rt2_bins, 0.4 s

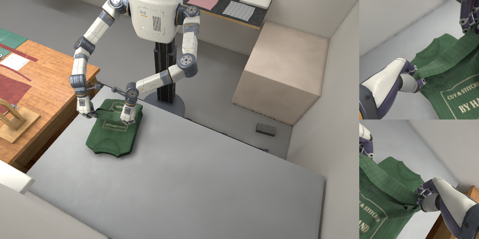R 663 -189 193, -24 6 -97, 95 23 -22, 0, tips 14 49 121, 27 55 125, 2 59 127, -13 51 122, -28 52 110. L 631 9 175, -22 -11 -97, -98 2 22, 0, tips 27 -42 123, 22 -61 127, 4 -52 124, -12 -48 121, -28 -49 109. Base. Camera 1248 469 1299, -53 -12 -84, -28 96 4

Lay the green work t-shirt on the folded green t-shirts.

0 139 129 116 128 132 128 255 128 128 128 128 128 128 128 128 128 128 128 128 128 128 128 137 128 117 128 132 127 255 128 128 128 128 128 128 128 128 128 128 128 128 128 128 128 128 128 128
